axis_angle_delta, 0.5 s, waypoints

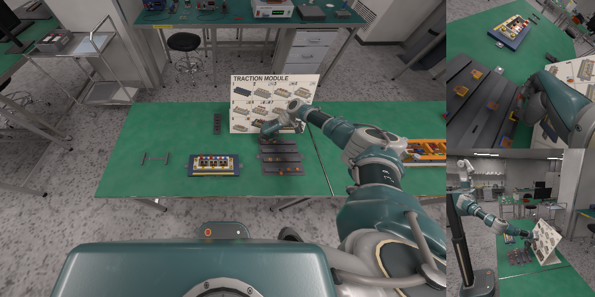R 545 -232 20, -13 -6 -99, -1 100 -6, 3, tips 18 33 106, 18 59 108, 7 43 70, -9 40 62, -21 39 56. Base. Head 0 60. Camera 120 -5 689, 50 0 -87, 0 -100 0

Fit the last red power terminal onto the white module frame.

position: 0.0 0.0 1.9; gripper: 0.0; thumb: 0.0 0.3 -0.2; index: 0.0 -0.3 -0.2; middle: 0.0 0.0 -0.3; ring: -0.1 0.1 -0.2; little: 0.0 0.1 -0.2
base: 0.0 0.0 0.0
